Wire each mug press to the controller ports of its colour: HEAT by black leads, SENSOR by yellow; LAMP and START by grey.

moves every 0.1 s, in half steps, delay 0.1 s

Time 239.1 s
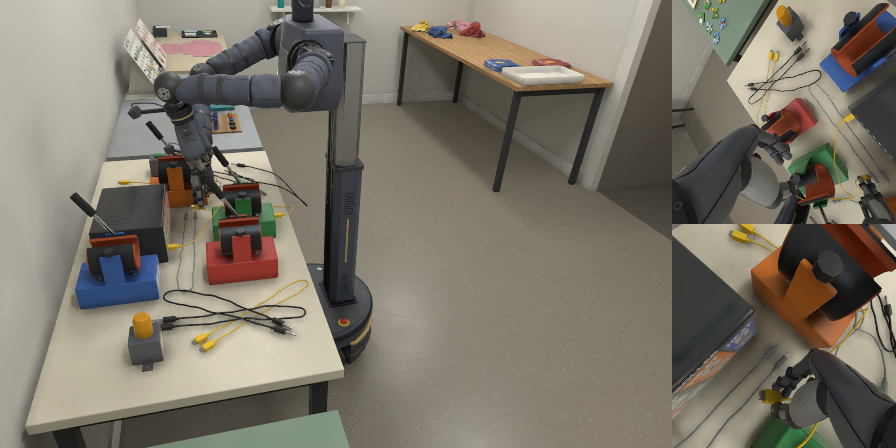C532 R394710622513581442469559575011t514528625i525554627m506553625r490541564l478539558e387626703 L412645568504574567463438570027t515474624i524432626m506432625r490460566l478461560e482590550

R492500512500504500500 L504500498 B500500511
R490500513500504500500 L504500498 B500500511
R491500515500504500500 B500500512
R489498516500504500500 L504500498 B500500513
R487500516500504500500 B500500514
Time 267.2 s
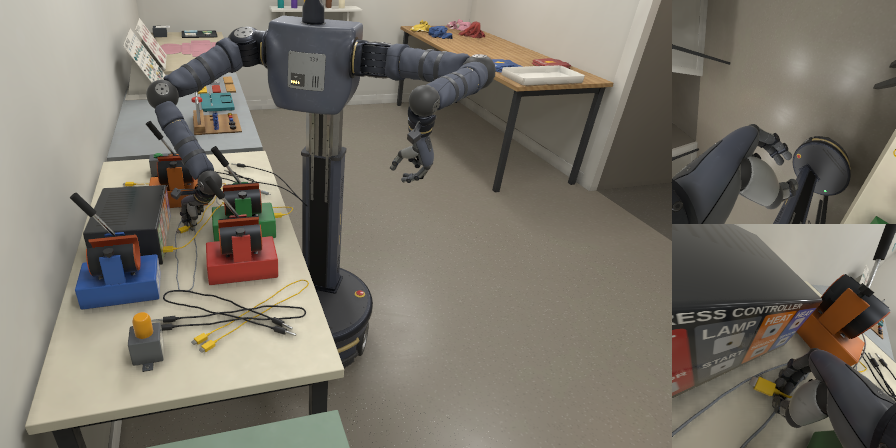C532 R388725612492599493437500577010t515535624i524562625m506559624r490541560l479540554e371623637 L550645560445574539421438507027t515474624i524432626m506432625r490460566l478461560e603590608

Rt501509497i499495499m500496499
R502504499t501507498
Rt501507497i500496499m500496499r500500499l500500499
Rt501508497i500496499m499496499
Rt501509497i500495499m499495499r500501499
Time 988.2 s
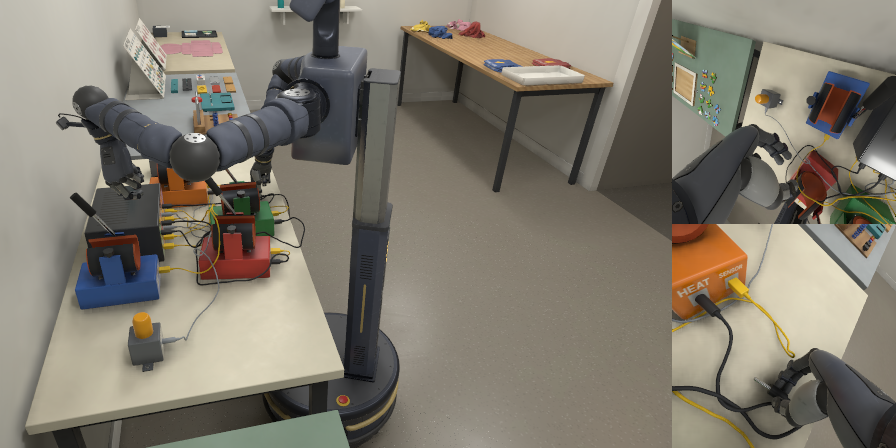C532 R437723666509593464464537586010t516534624i523559625m506559625r490540557l479540552e458626726 L384645530535574557500439579029t515475624i523432626m506431625r490460566l478461559e436604481

R497492497
R492488497
R489484496r500502499l500501499
R481478491
R470470487501504502500
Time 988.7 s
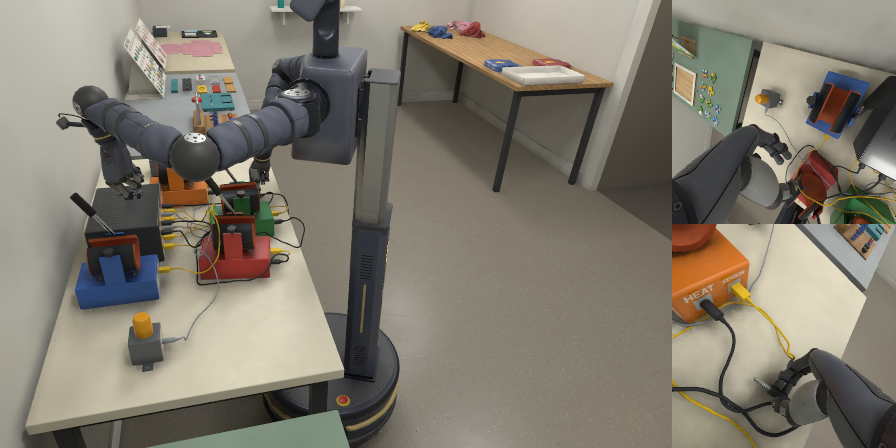C532 R435720665509593464464537586010t516534624i523559625m506559625r490542556l478541551e457624726 L384645530535574557500439579029t515475624i523432626m506431625r490460566l478461559e436604481

R458462483504506505500
R451456482504506505500
R448454481502504506500
R447452479502504506500
R448452477504506505500
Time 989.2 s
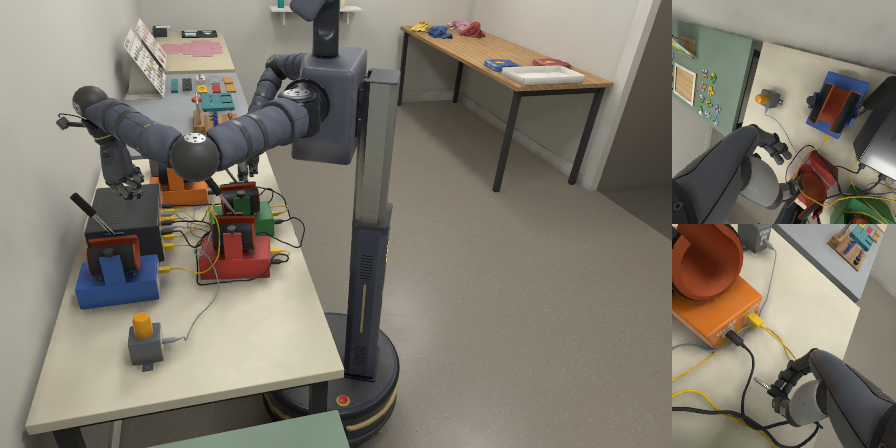C532 R424710661504594465467534588010t516534624i523559625m506559625r490543556l478542551e451620723 L384645530535574557500439579029t515475624i523432626m506431625r490460566l478461559e436604481

R448454477504506505500
R448456475502506506500
R447458473502506506500e465478469
R446458471e464474468
R447460468502504504500
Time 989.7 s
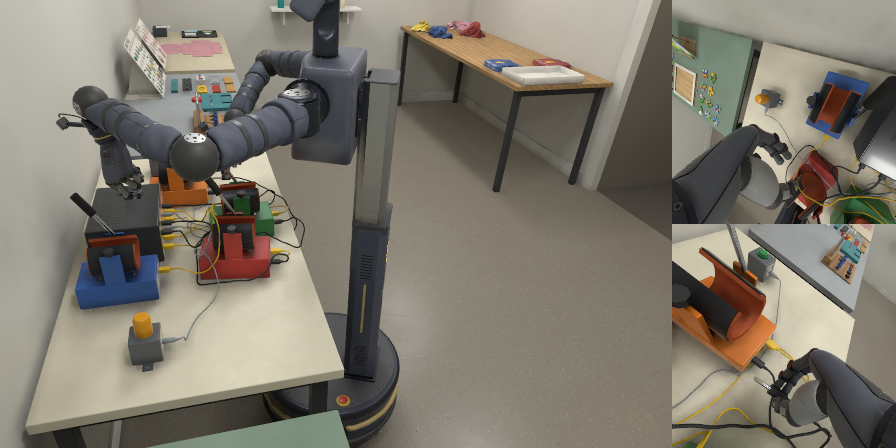C532 R410698655498595468470530591010t516534624i523559625m506559625r490543556l478542551e442615716 L384645530535574557500439579029t515475624i523432626m506431625r490460566l478461559e436604481

R449462468502504504500
R448464466502504504500
R449464463
R448466461501502502500
R448466461502504504500
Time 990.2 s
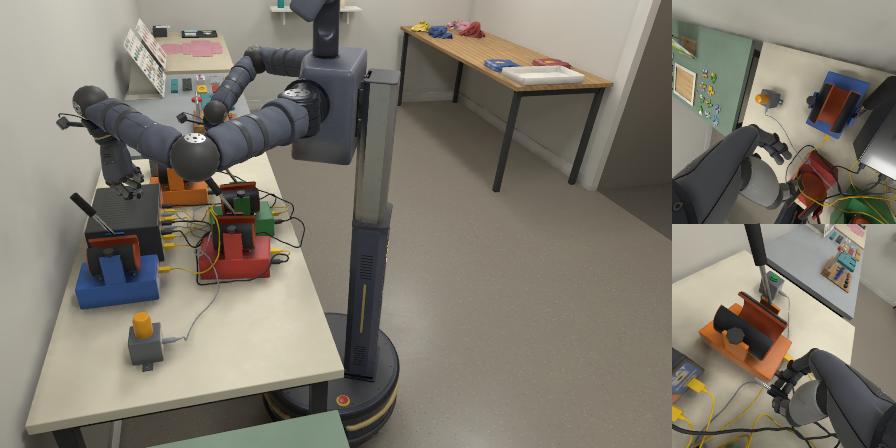C532 R396688645495595470472528592010t516534624i523559625m506559625r490543556l478542551e434610707 L384645530535574557500439579029t515475624i523432626m506431625r490460566l478461559e436604481

R448468461502504504500
R450468461500504504500
R450468461
R460474469501502502500
R471480478501502502500
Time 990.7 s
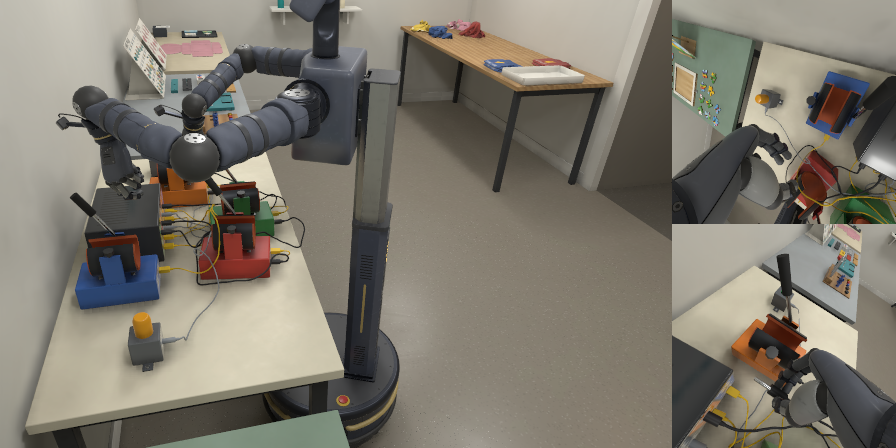C532 R382679635491595470474527593010t515534624i523559625m506559625r490543556l478542551e427607695 L384645530535574557500439579029t515475624i523432626m506431625r490460566l478461559e436604481

R484490489
hold
R501500502
hold
hold
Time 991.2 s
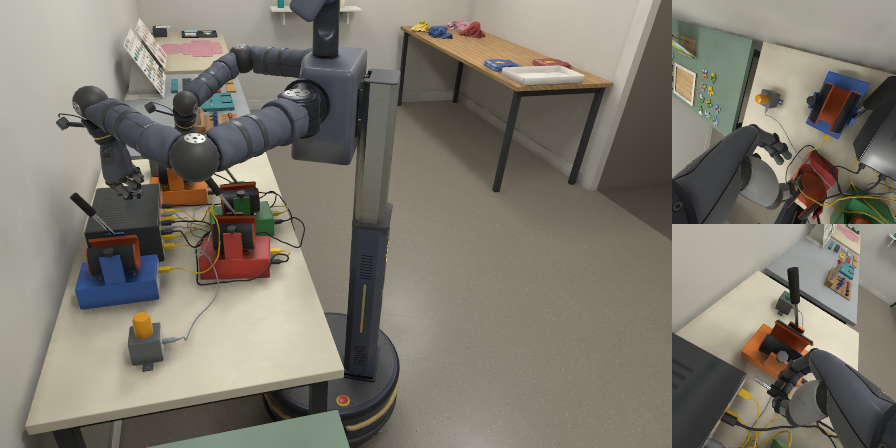C532 R378676632490595471475526593010t516534624i523559625m506559625r490543556l478542551e425606691 L384645530535574557500439579029t515475624i523432626m506431625r490460566l478461559e436604481

hold
hold
hold
hold
hold
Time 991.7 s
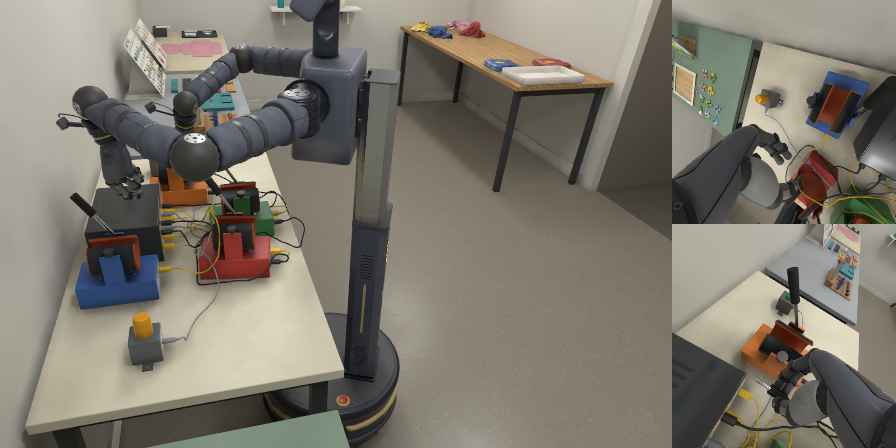C532 R378676632490595471475526593010t516534624i523559625m506559625r490543556l478542551e425606691 L384645530535574557500439579029t515475624i523432626m506431625r490460566l478461559e436604481

hold
hold
hold
Rt501522492 B500500501
B500500508
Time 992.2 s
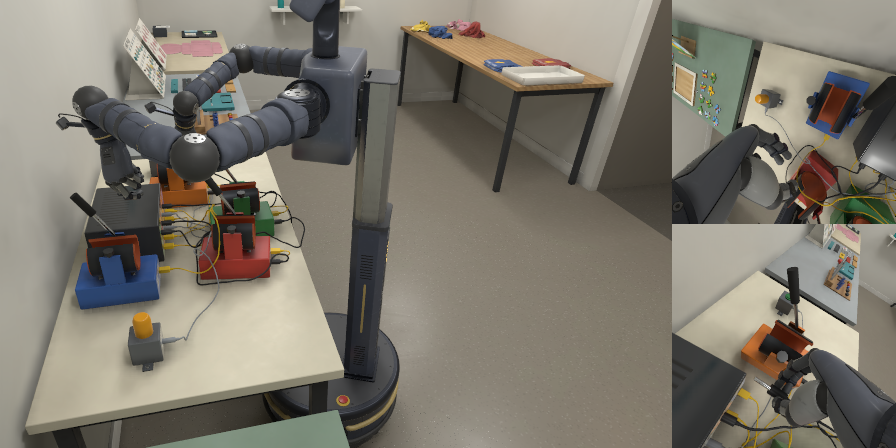C532 R378676632490595471475526593010t516534624i523559625m506559625r490543556l478542551e425606691 L384645530535574557500439579029t515475624i523432626m506431625r490460566l478461559e436604481

B500500520
L501500497 B500500534
R499498494 L502500495 B500500546
B500500556
L503500497 B500500565
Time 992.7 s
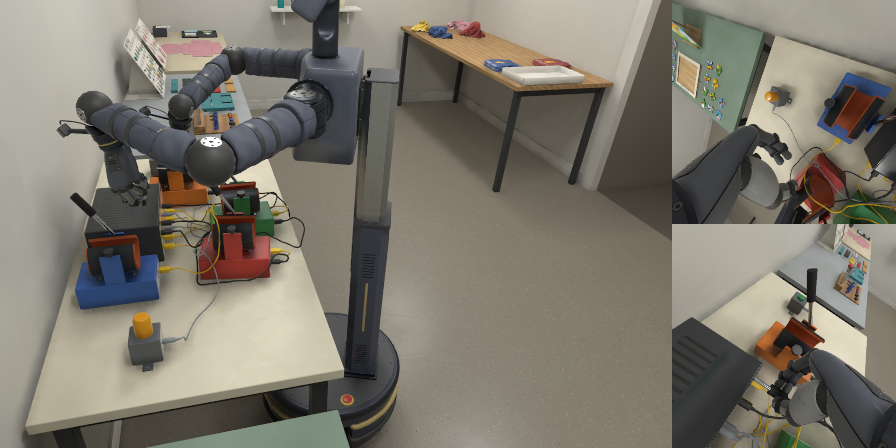C532 R375676620493595470466526590010t515534624i523559625m506559625r490543556l478542551e417606683 L391645519530574560493439579029t515475624i523432626m506431625r490460566l478461559e447604474

R502500499 B500500571
R502500499 L502500499 B500500575
B500500576
B500500575
B500500571
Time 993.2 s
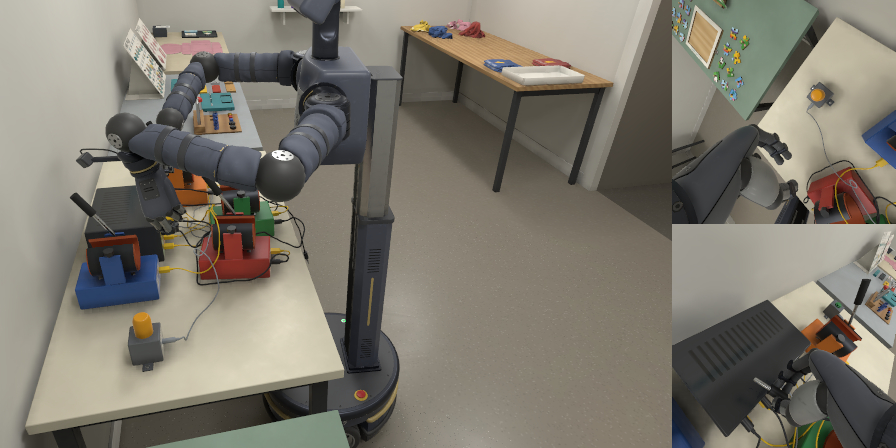C532 R376676580502595469442526577010t515534624i523559625m506559625r490543556l478542551e396606649 L421645487511574566470439573029t515475624i523432626m506431625r490460566l478461559e491604461

B500500565
B500500556
B500500546
L497498503 B500500535
R497500503 B500500522
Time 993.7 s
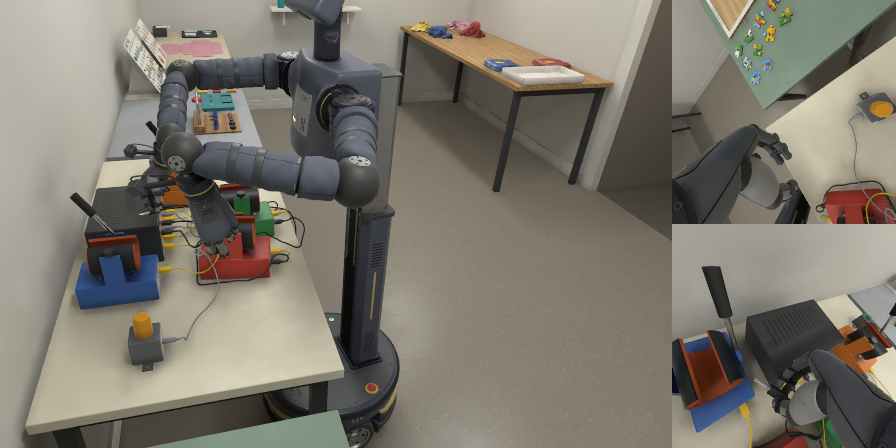C532 R383676553508595470427526564010t515534624i523559625m506559625r490543556l478542551e390606629 L445645472497574567456438566029t515475624i523432626m506431625r490460566l478461559e515604460

B500500509
R498500505 L497500503
hold
hold
hold
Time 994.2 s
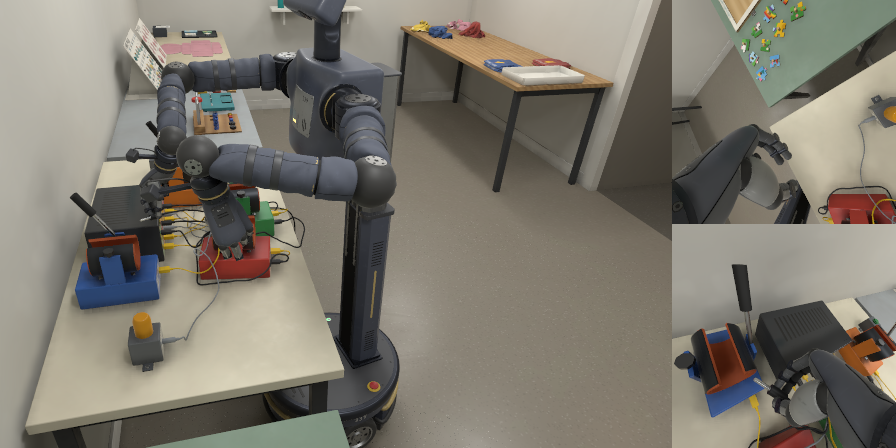C532 R385676549509595471425526561010t515534624i523559625m506559625r490543556l478542551e389606624 L450645470494574567454439564029t515475624i523432626m506431625r490460566l478461559e521604461

hold
hold
hold
hold
hold
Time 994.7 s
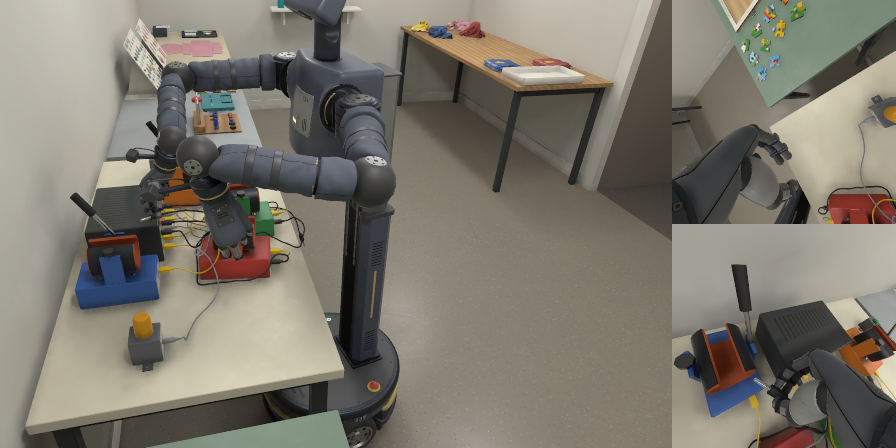C532 R385676549509595471425526561010t515534624i523559625m506559625r490543556l478542551e389606625 L450645470495574567454439564029t515475624i523432626m506431625r490460566l478461559e521604461

hold
hold
hold
hold
hold
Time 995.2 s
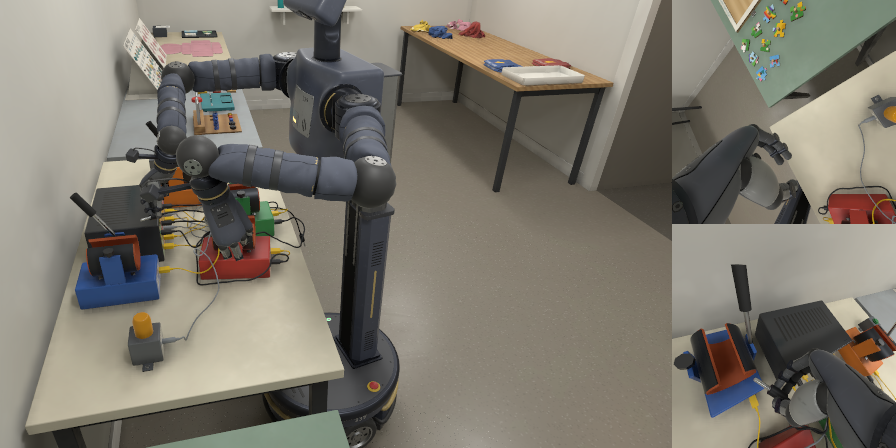C532 R385676549509595471425526561010t515534624i523559625m506559625r490543556l478542551e389606625 L450645470495574567454439564029t515475624i523432626m506431625r490460566l478461559e521604461

B500500501
B500500503
B500500506
B500500508
B500500509
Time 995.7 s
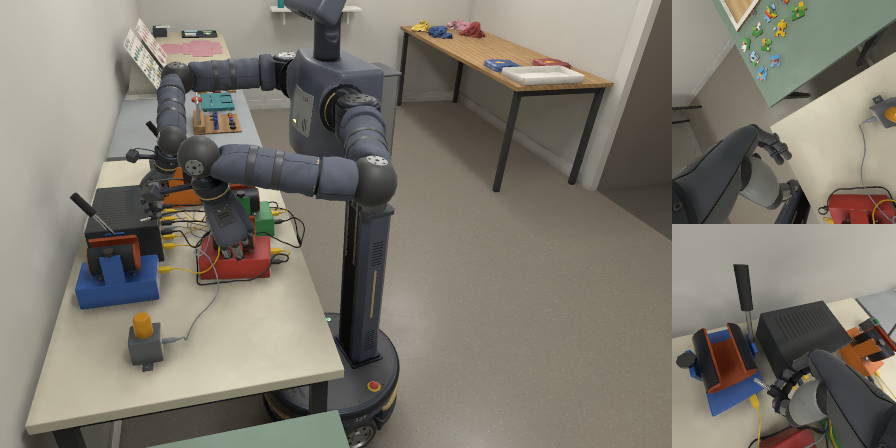C532 R385676548509595471424526560010t515534624i523559625m506559626r490543556l478542551e388606624 L451645470494574567453439564029t515475624i523432626m506431625r490460566l478461559e522604461

B500500510
B500500512
B500500515
B500500516
Rt504521492i499490497m499487494 B500500517
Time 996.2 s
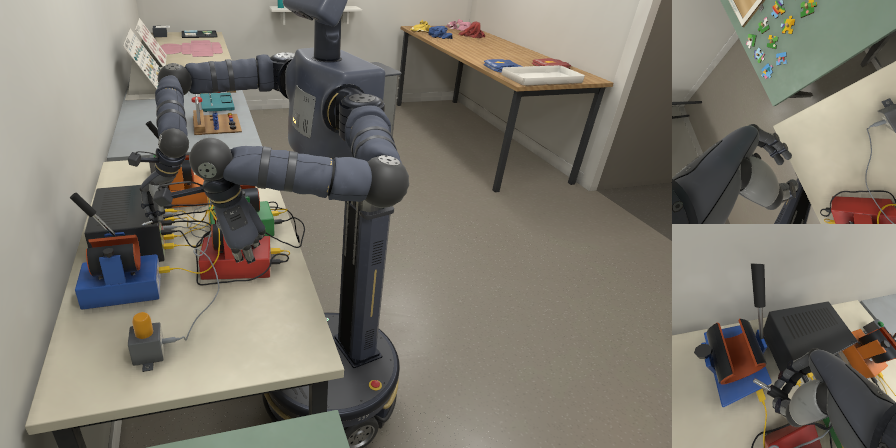C532 R388677542511595471422526556010t514534624i523559625m506560626r490543556l478542551e387606617 L458645467491574567450439561029t515475624i523432626m506431625r490460566l478461559e529604462

B500500518
B500500520
B500500521
B500500522
B500500522
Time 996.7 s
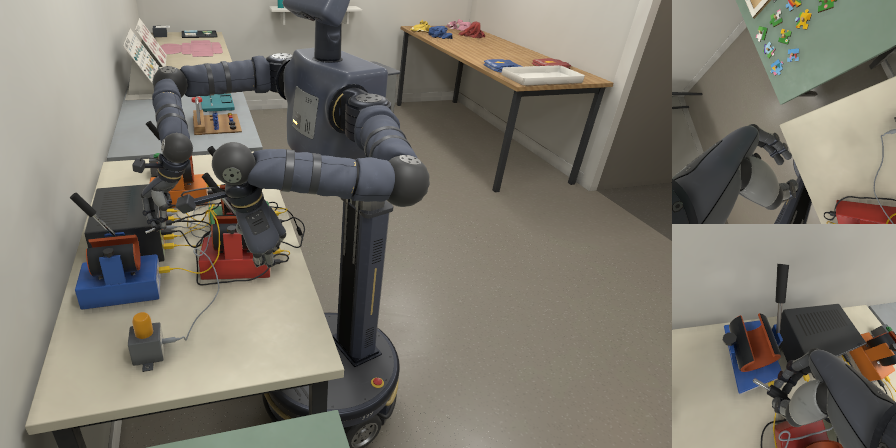C532 R392676534513595472418526551010t515534624i524559625m506559626r490543556l478542551e387606610 L466645464487574566446439558029t515475624i523432626m506431625r490460566l478461559e538604463

B500500523
B500500524
B500500524
B500500524
B500500524
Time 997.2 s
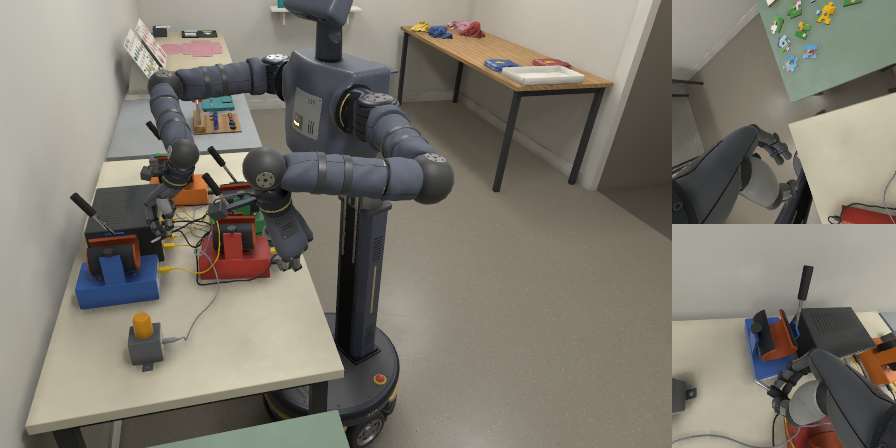C532 R398676524515595473414526544010t515534624i524559625m506559626r490543556l478542551e386606599 L479645461481574564442439553029t515475624i523432626m506431625r490460566l478461559e550604466

B500500525
B500500524
B500500524
B500500523
B500500522
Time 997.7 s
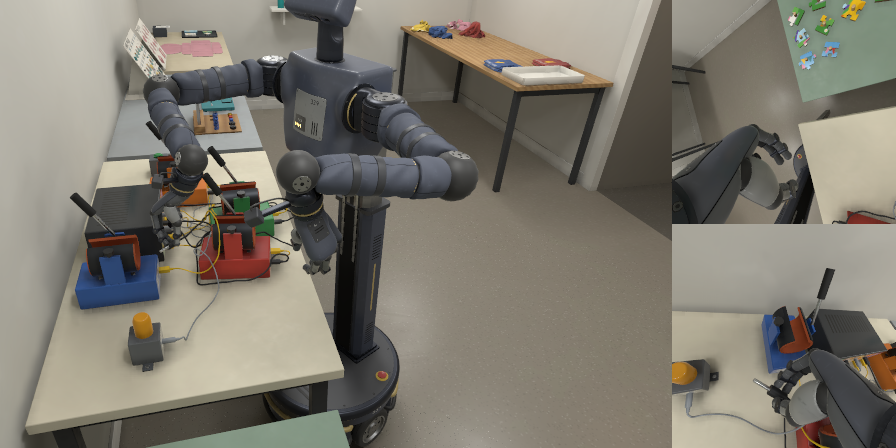C532 R407676514518595475410526535010t515534624i524559625m506559626r490543556l478542551e387606586 L493645458474574562437439547029t515475624i523432626m506431625r490460566l478461559e564604471

B500500521
B500500520
B500500519
B500500518
B500500517
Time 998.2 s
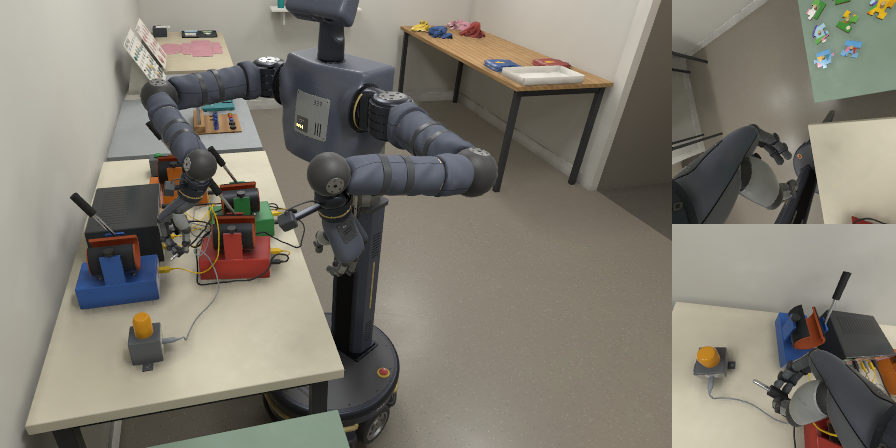C532 R413676507519595476408526529010t515534624i524558625m506559626r490543556l478542551e389606579 L503645458470574560433439542029t515475624i523432626m506431625r490460566l478461559e572604475

B500500515
B500500513
Rt506522492i498491496 B500500512
B500500510
B500500508
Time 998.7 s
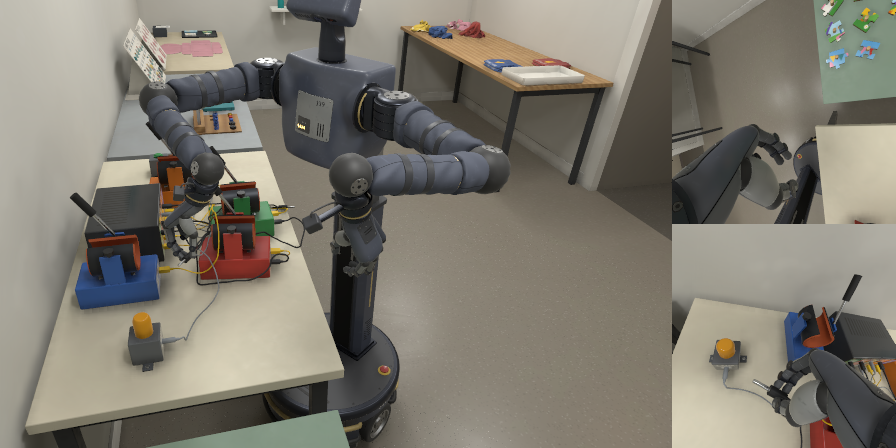C532 R419676501521595477406526523010t516534624i524559625m506559626r490543556l478542551e390606571 L511645457467574558431439538029t515475624i523432626m506431625r490460566l478461559e580604479

B500500506
Rt502522492i498489496 B500500504
hold
hold
hold
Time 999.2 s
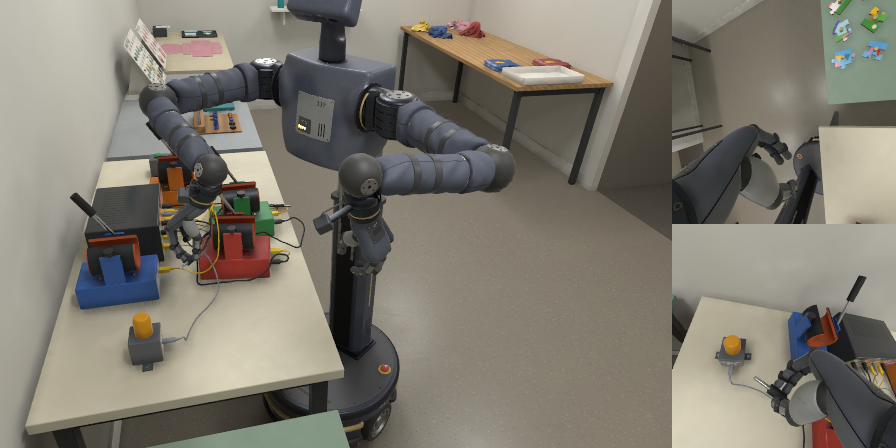C532 R421676500521595478406526522010t517534624i524559625m506558625r490543556l478542551e391606569 L514645458466574558430439537029t515475624i523432626m506431625r490460566l478461559e581604480

R500500489500496500500
R499502477500494500500
R500502470500494500500
R502502469500492500500
R500502470500492500500
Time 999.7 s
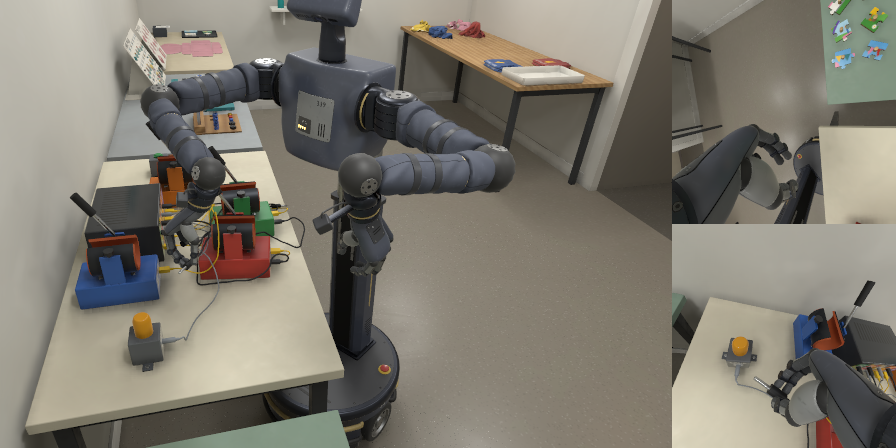C532 R420677495522595479405526518010t516534624i524559625m506558625r490543556l478542551e392606567 L514645458466574558430439537029t515475624i523432626m506431625r490460566l478461559e581604480

R498502470498492501500
R498502470498492501500
R500502470500492500500
R501502471500494500500
R499502477500494500500
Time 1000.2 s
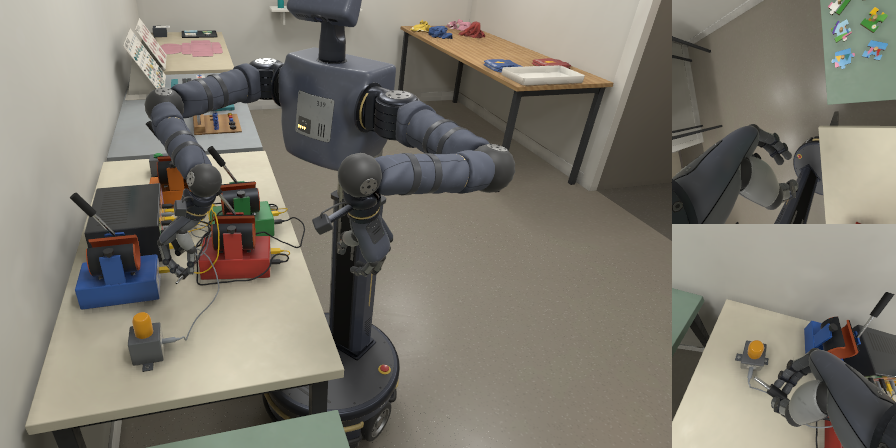C532 R420677487523595480404526510010t516534624i524559625m506558625r490543556l478542551e396607563 L514645458466574558430439537029t515475624i523432626m506431625r490460566l478461559e581604480

R500500485t501522492
hold
R500500500498500501500
hold
hold
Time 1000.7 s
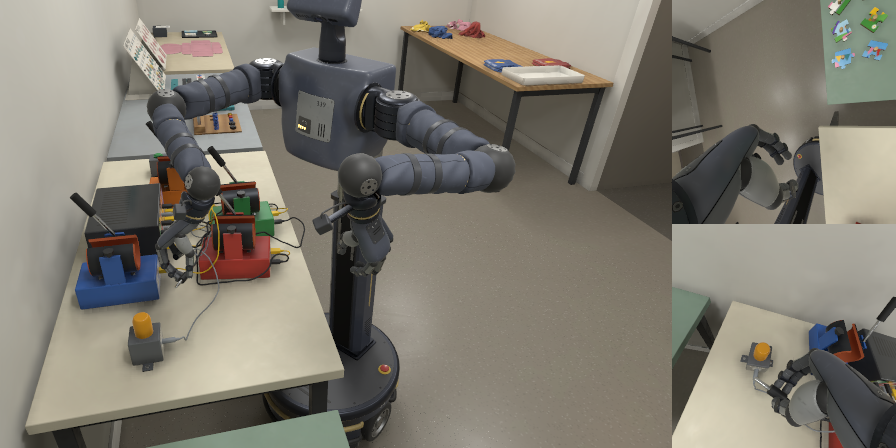C532 R420678484524595480404526508010t516534624i524559625m506559625r490543556l478542551e398608562 L514645458466574558430439537029t515475624i523432626m506431625r490460566l478461559e581604480

R496508517501514502500
R495520535502530506500
R493530549505542507500
R493534555506548508500
R492538558508550509500
